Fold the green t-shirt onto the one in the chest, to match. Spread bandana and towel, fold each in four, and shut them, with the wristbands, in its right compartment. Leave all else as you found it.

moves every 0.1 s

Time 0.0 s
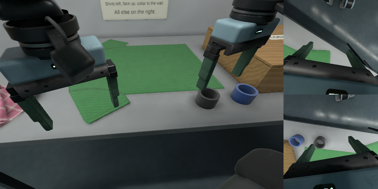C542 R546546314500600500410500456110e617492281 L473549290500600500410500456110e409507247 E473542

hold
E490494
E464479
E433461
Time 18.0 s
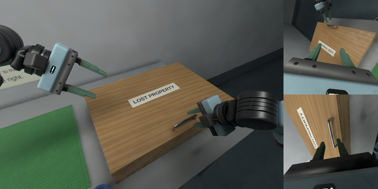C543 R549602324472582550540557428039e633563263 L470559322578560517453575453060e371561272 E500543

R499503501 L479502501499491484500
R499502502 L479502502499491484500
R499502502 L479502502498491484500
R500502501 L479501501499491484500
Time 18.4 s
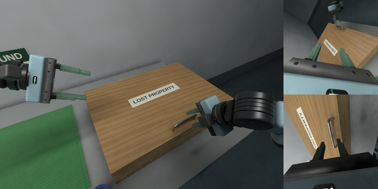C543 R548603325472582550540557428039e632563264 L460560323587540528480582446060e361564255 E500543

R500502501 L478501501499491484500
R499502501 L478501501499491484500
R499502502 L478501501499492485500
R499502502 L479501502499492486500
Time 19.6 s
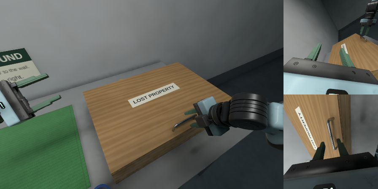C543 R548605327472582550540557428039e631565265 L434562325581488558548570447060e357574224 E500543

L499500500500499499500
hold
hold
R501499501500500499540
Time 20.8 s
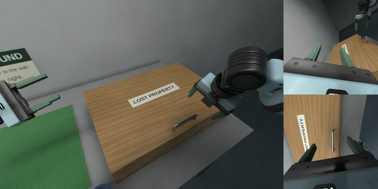C543 R556590329500594534563527427099e624553278 L433562325580488559549570448060e358575223 E500543

R500501500500500499500
hold
R500500500
B501499505
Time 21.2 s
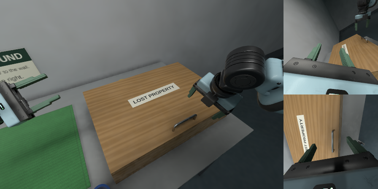C543 R556590329500594534563526427099e623553278 L433562325580488559549570448060e358575223 E500543

B502498513
B503496523
B504494532
B505492540
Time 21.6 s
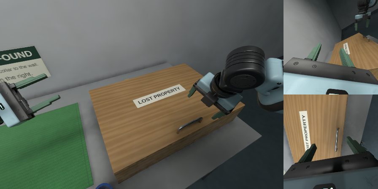C543 R556590329500594534563526427099e623553278 L433562325580488559549570448060e358575223 E500543

B506491548
B507490556
B508489562
B509488568
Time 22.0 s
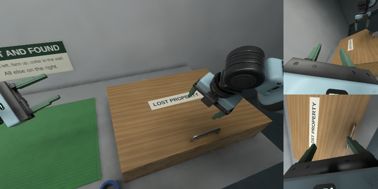C543 R556590329500594534563526427099e623553278 L433562325580488559549570448060e358575223 E500543

B510487572
B510486576
B510485579
B511485580
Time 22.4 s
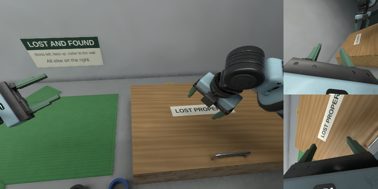C543 R556590329500594534563526427099e622553282 L433562325580488559549570448060e358575219 E500543

B511486580
B511486580
B510486578
B510487574
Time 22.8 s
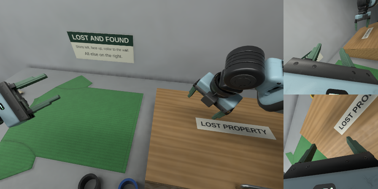C543 R556590329500594534563526427099e623553278 L433562325580488559549570448060e358575223 E500543

B509488570
B509488565
B508489560
B507490552
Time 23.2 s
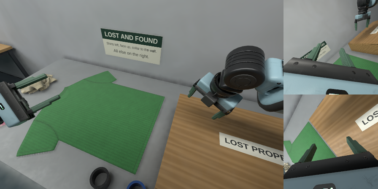C543 R556590329500594534563526427099e623553278 L433562325580488559549570448060e358575223 E500543

B505492545
B504493537
B504495528
B503497518
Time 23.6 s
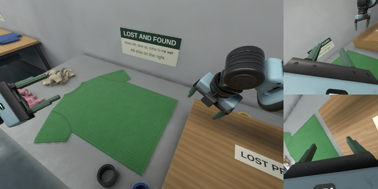C543 R556590329500594534563526427099e623553278 L433562325580488559549570448060e358575223 E500543

B501498509
hold
hold
hold
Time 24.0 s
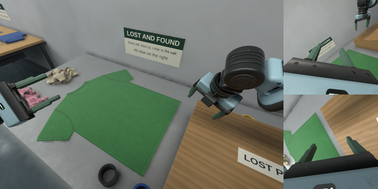C543 R556590329500594534563526427099e623553278 L433562325580488559549570448060e358575223 E500543

hold
hold
E490499
E465497
